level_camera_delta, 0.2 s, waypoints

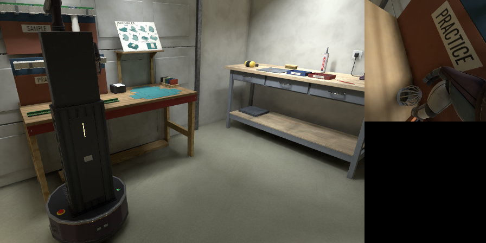R -952 468 1938, 10 97 24, -92 0 39, 58, tips 13 4 104, 20 74 105, 5 75 106, -8 34 56, -18 32 50. Base. Camera 1301, 0 36 93, 100 -1 0

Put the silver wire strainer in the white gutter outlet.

R500538501500500500499t500500500m500500500r500500500l500500500 B500499500
